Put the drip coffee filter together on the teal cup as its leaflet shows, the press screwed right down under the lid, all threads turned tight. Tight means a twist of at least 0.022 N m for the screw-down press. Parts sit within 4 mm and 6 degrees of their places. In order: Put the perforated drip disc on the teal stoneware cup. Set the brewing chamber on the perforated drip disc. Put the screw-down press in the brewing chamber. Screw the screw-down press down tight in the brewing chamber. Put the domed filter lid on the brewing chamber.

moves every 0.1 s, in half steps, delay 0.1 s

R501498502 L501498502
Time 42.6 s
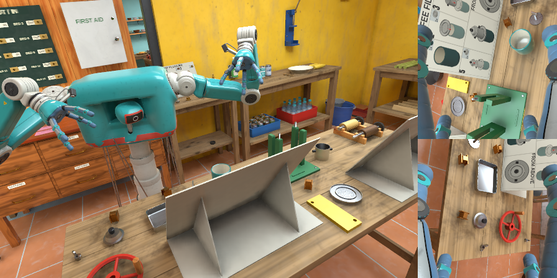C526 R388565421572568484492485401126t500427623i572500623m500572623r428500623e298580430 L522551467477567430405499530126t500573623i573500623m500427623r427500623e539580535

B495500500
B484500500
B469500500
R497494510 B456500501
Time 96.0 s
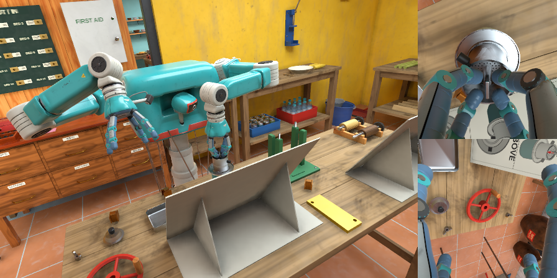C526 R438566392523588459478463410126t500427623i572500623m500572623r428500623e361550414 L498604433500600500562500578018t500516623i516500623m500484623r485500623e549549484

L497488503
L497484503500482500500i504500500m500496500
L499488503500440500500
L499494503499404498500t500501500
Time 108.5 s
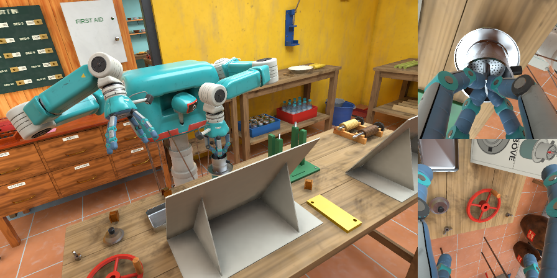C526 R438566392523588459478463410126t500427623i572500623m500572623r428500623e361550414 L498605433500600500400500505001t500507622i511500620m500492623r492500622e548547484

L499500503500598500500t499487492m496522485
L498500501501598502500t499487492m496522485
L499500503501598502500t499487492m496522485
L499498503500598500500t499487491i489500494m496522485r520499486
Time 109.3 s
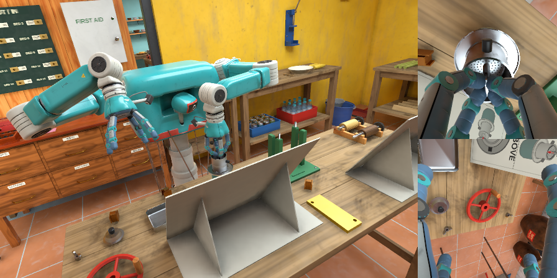C526 R438566392523588459478463410126t500427623i572500623m500572623r428500623e361550414 L498605433500600500492500600001t500507622i511500621m500492623r492500622e548549484

L500496500500596500500t498487491m495522484r520499486
L501496502500596500500t498487491i490500494m495522484r520499486
L499496503500568500500t498487491m495522484r520499486
L499496503500530500500t498487491m495522484r520499486
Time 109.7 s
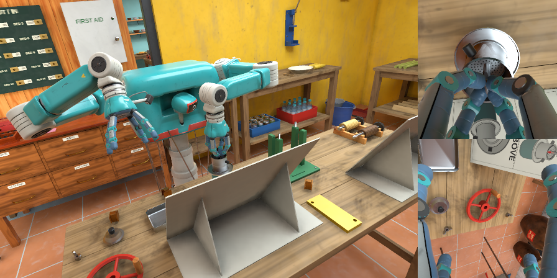C526 R438566392523588459478463410126t500427623i572500623m500572623r428500623e361550414 L498605433500600500557500582001t500507622i511500621m500492623r492500622e548550484

Lt498487491i490499495m495522484r520499486
Lt498487491m495523484r520499486
L499498503500500500500t498488493i491500496m498521487r519499488
Lt499494497i496500498m498510495r509500495
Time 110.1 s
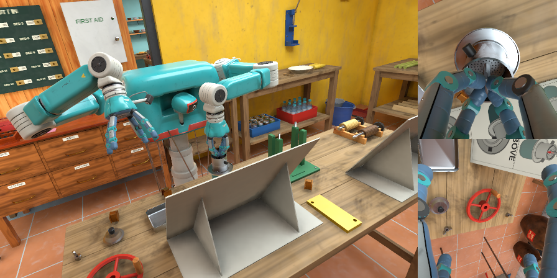C526 R438566392523588459478463410126t500427623i572500623m500572623r428500623e361550414 L498604433500600500562500578001t500507622i511500621m500492623r492500622e548550484

Lt500501500i501500500m500499500r499500500
Lt500502500i502500500m500498500r498500500
Lt500503500i503500500m500497500r497500500
L500498500i503500500r497500500
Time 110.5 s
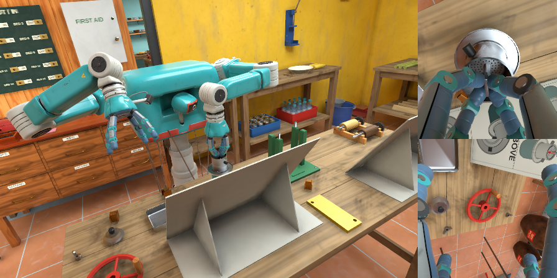C526 R438566392523588459478463410126t500427623i572500623m500572623r428500623e361550414 L498604433500600500562500578006t500509622i513500621m500489623r490500622e548550484

Lt500502500
Lm500499500
Li499500500
L501490502t500507500i505500501m500493500r494500500
L501484502500498500500t500508501i504500502m500493500r493500501
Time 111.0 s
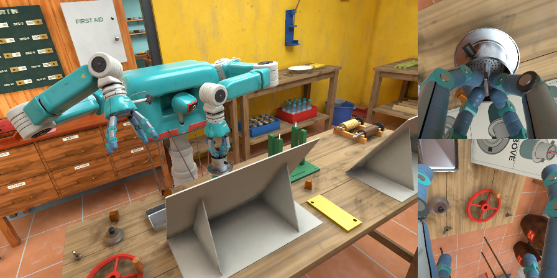C526 R438566392523588459478463410126t500427623i572500623m500572623r428500623e361550414 L498604433500600500562500578011t500511622i515500621m500487623r487500622e548550484

L500484500500466500500t500507501
L500492500500422500500i502500501m500496500
L500496500500396500500t500502500r498500500
L501498502500390500500
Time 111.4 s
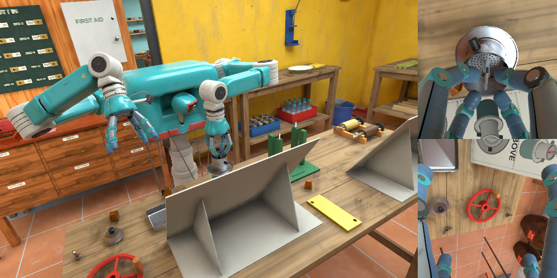C526 R438566392523588459478463410126t500427623i572500623m500572623r428500623e361550414 L498602433500600500529500596025t500519623i519500623m500481623r481500623e548548484

L499498503500388500500
L499498503499386498500
L499496503499386498500
L498496501500388500500
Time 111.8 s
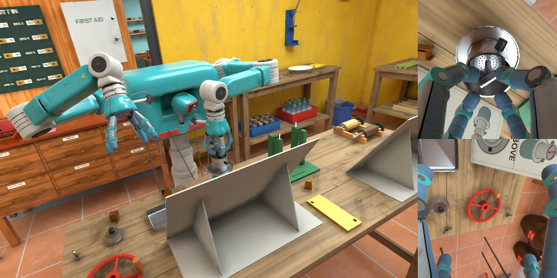C526 R438566392523588459478463410126t500427623i572500623m500572623r428500623e361550414 L498603433500600500449500586027t500520623i520500623m500480623r480500623e548547484

L500496500500388500500
L501498502502388499500
L499498503502386499500
L499498503499386498500
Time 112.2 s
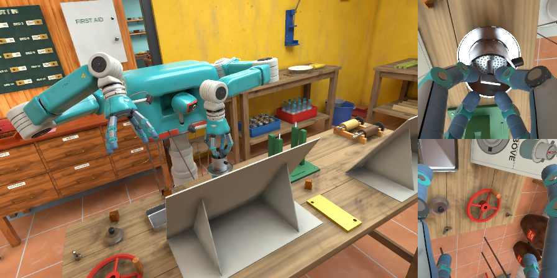C526 R438566392523588459478463410126t500427623i572500623m500572623r428500623e361550414 L498603433500600501402499521027t500520623i520500623m500480623r480500623e548546484

L498496501499386498500
L499496503500388500500
L499498503500388500500
L499498503499388498500
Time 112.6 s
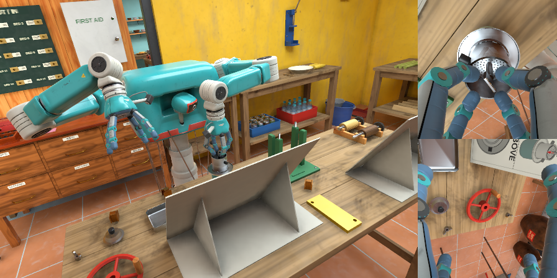C526 R438566392523588459478463410126t500427623i572500623m500572623r428500623e361550414 L498602433499600500419499442027t500520623i520500623m500480623r480500623e548545484

L498498501501386497500
L498496501502386499500
L498496501500386500500
L501498502499388498500t500499500i499500500m500501500r501500500
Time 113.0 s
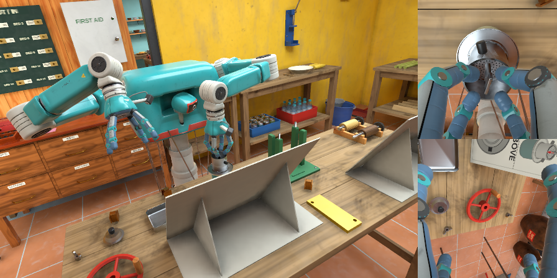C526 R438566392523588459478463410126t500427623i572500623m500572623r428500623e361550414 L498602433500600500489500401027t500520623i520500623m500480623r480500623e548543484

L499498503499388498500t500495500i496500500m500505500r505500500
L499498503500388500500
L499500503500410500500t500495500i496500500m500505500r505500500
L500506500502442499500t500495500i495500500m500505500r505500500
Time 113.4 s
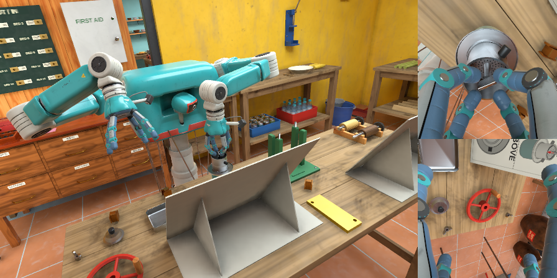C526 R438566392523588459478463410126t500427623i572500623m500572623r428500623e361550414 L498603433499600500565500424019t500516623i517500623m500483623r484500623e548542485

L500506500500470500500t500495500i495500500m500501500r505500500
L498504501500488500500t500495500i495500500m500499500r505500500
L499498503t500495500i495500500r505500500
Lt500499500i495500500r506500500
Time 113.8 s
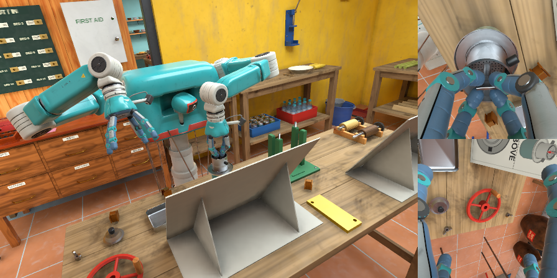C526 R438566392523588459478463410126t500427623i572500623m500572623r428500623e361550414 L498604433500600500579500438012t500510623i512500623m500485623r488500624e547542484

Lt500501500i495500500r500500499
Li494500500r500500499
L501500502t500494497i494500496m500507497r509500495
L501502502t500488494i486500490m500516492r519500490
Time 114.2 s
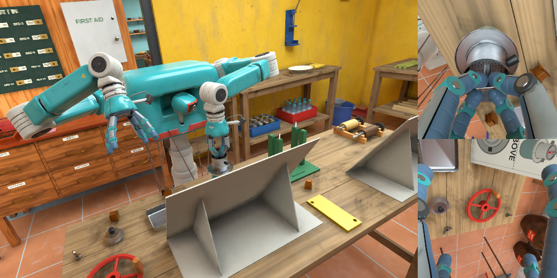C526 R438566392523588459478463410126t500427623i572500623m500572623r428500623e361550414 L498604433500600500579500438013t500511623i507500624m500484623r488500624e547542484

L499504503t500483490i480500484m500522487r526500484
L498506501i479500484
L498508501500512500500i479500485m500517490
L501508502500548500500i481500487
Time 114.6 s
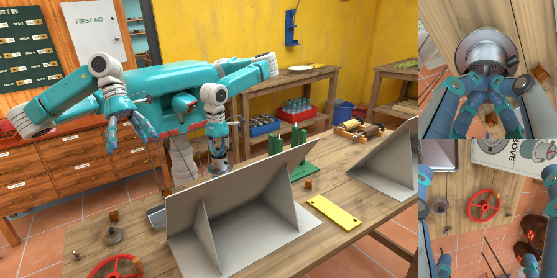C526 R438566392523588458478463410126t500427623i572500623m500572623r428500623e361550414 L498605433500600500578500437005t500508622i506500622m500489621r492500623e547542484

L501506502500580500500
L501504502500594500500
L501504502500598500500
L501506502500598500500
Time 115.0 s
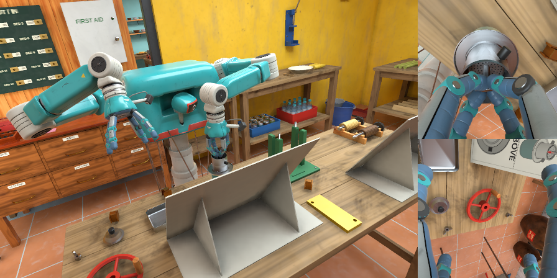C526 R438566392523588459478463410126t500427623i572500623m500572623r428500623e361550414 L498605433500600499532500405005t500508622i506500622m500489621r491500623e548544484

L501504502500598500500
L501504502500598500500
L501506502500598500500i481501487m501516491r524501484
L503504501500598500500
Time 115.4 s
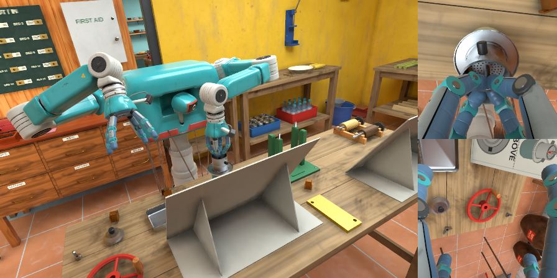C526 R438566392523588459478463410126t500427623i572500623m500572623r428500623e361550414 L498605433499600500462499408005t500508622i506500622m500489621r491500623e548546484

L503504501500598500500i481501487m501516491r524501484
L503504501500598500500i481501487m501516491r524501484
L503504501500598500500i481501487m502516491r524501484
L503504501500598500500i481501488m502516491r524501484
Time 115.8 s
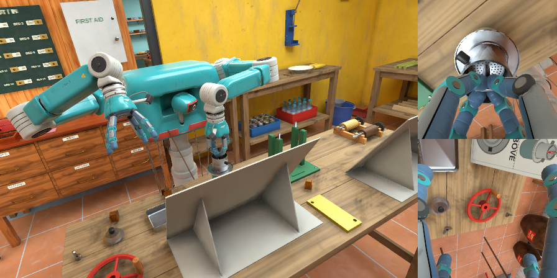C526 R438566392523588459478463410126t500427623i572500623m500572623r428500623e361550414 L498605433499600500411499455005t500508622i506500622m500489621r492500623e548547484

L503504501500598500500i481501488m502515491r524501484
L501504502500598500500t501485491i481502488m502515491r524502484
L501504502500598500500t501485491i481502487m502515491r524502484
L502502499500598500500i481502487m502515491r524502484
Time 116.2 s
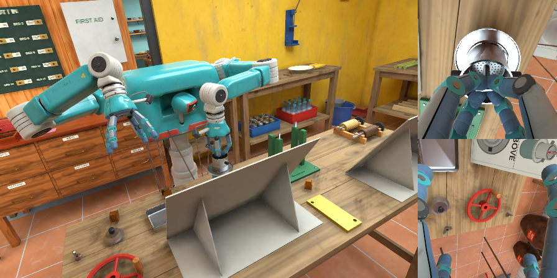C526 R438566393523588458478463410126t500427623i572500623m500572623r428500623e361550414 L498605433500600500403500525005t500508622i507500622m500489621r492500623e548548484

L502502499500596500500t501485490i481502487m502515491r524502483
L502502499498598501500t501485490i481502487m502515491r524502483
L501502502499598503500t501485490i481502487m503515491r524502483
L500500500501598502500t501485490i481502487m503515491r524502483
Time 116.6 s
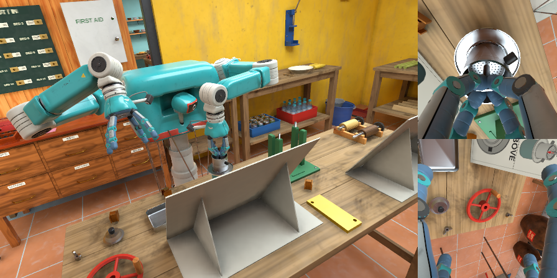C526 R438566392523588459478463410126t500427623i572500623m500572623r428500623e361550414 L498605433500600500443500582005t500508622i507500622m500489621r492500623e548549484

L500500500500598500500t501485490i481502487m503515491r524502483
L500500500500598500500t501485490i481502487m503515491r524502483
L501500502500598500500t501485490i481502487m503515491r524502483
L500500500498598501500t501485490i481502487m503515491r524502483
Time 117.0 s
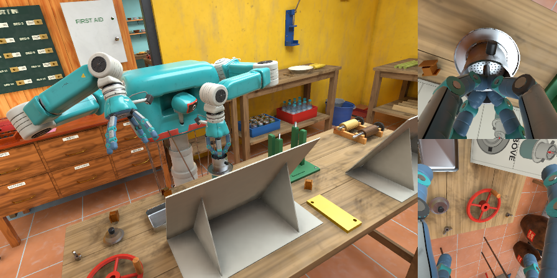C526 R438566392523588459478463410126t500427623i572500623m500572623r428500623e361550414 L498605433500600500511500599005t500508622i507500622m500489621r492500623e548550484

L498498501499594503500t501485490i481503487m503515491r524502483
L500498500501566502500t501485490i481503487m503515491r524502483
L501498502500528500500t501485490i481503487m503515491r524503483
L499498503t501485490i481503487m503514491r524503483
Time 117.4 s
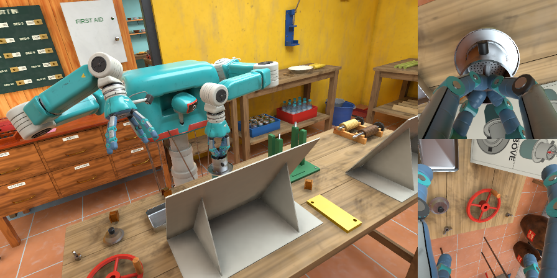C526 R438566392523588459478463410126t500427623i572500623m500572623r428500623e361550414 L498605433499600500562500579005t500508622i507500622m500489621r492500623e549550484

Lt501485490i481503487m504514492r524503483
L499498503500500500500t501487492i484502490m502512494r521502487
Lt500494497i493501496m501505497r509501495
Lt500501500i501500500m500499500r499500500
Lt500502500i502500500m500498500r498500500
L500498500t500503500i503500500m500497500r498500500
Lt500504500i504500500m500496500r497500500
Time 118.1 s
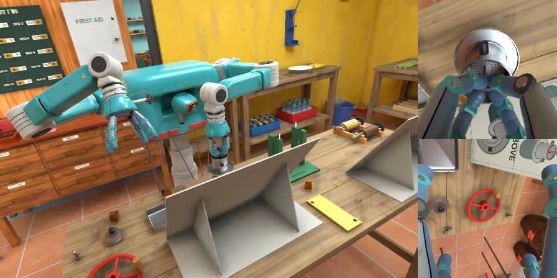C526 R438566392523588459478463410126t500427623i572500623m500572623r428500623e361550414 L498605433500600500562500578009t500510623i509500623m500487622r489500623e549550484

hold
Lm500498500r497500500
L499496503t500502500i504500500r497500500
L499490503t500506500i508500500m500496501r493500500
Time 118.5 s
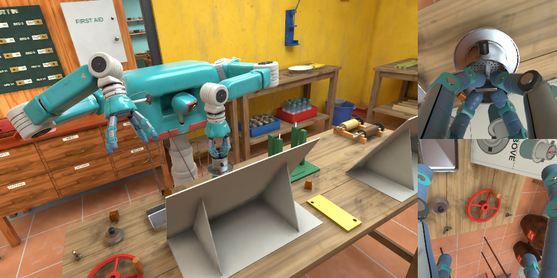C526 R438566392523588459478463410126t500427623i572500623m500572623r428500623e361550414 L498605433500600500562500578016t500514623i512500623m500484622r486500623e549550484

L500484504501496497500t500506500m500497501
L501484504501468497500m500497501
L499492503500430500500
L498496501500408500500
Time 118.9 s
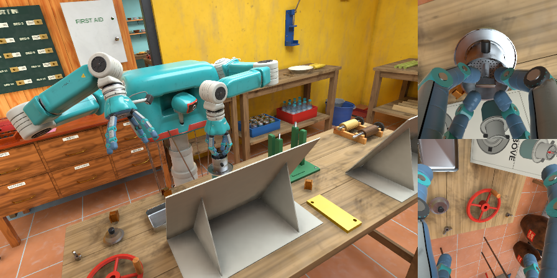C526 R438566392523588459478463410126t500427623i572500623m500572623r428500623e361550414 L498602433500600500541500591025t500519623i519500623m500481623r480500623e548548484

L498498501499404498500
L498498501499402498500
L501498502500402500500t500498501i499500501m500502501r503500500
L501498502500402500500t500496500i496500500m500504500r505500499
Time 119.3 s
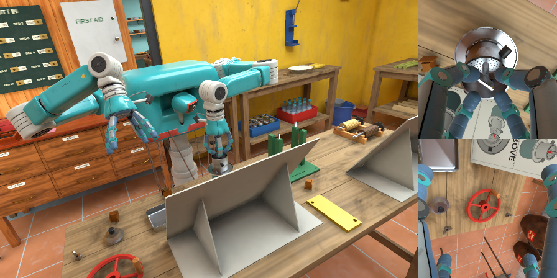C526 R438566392523588459478463410126t500427623i572500623m500572623r428500623e361550414 L498603433500600500471500596025t500519623i520500623m500480623r480500623e548548484

L501498502499404498500t500495500m500505500r506500500
L499502503499424498500t500495500i495500500m500506500r505500500
L499506503500448500500t500495500i501500500m500505500r505500500
L499506503500472500500t500495500m500505500r505500500
